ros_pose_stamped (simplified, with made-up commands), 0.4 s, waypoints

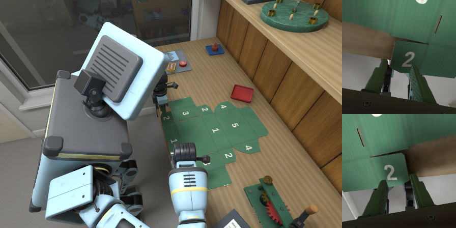R 394 -172 41, 1 16 -99, 0 -99 -16, 40. L 394 162 41, 0 -17 -99, 1 -99 17, 40. Base. Camera 294 -489 816, 14 62 -77, 97 -26 -4
right_pose: {position: {x: 0.3942, y: -0.1720, z: 0.0406}, orientation: {x: -0.997, y: -0.001, z: -0.003, w: 0.082}}
right_gripper: {position: 0.0399}
left_pose: {position: {x: 0.3942, y: 0.1623, z: 0.0408}, orientation: {x: 0.996, y: 0.004, z: 0.001, w: 0.084}}
left_gripper: {position: 0.0399}
base: {forward: 0.0000, left: 0.0000, turn_left: 0.000}

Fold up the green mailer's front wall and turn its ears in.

right_pose: {position: {x: 0.3943, y: -0.1615, z: 0.0256}, orientation: {x: -0.981, y: -0.001, z: -0.005, w: 0.196}}
left_pose: {position: {x: 0.3950, y: 0.1525, z: 0.0258}, orientation: {x: 0.981, y: 0.003, z: 0.003, w: 0.193}}
base: {forward: 0.0001, left: 0.0001, turn_left: 0.000}
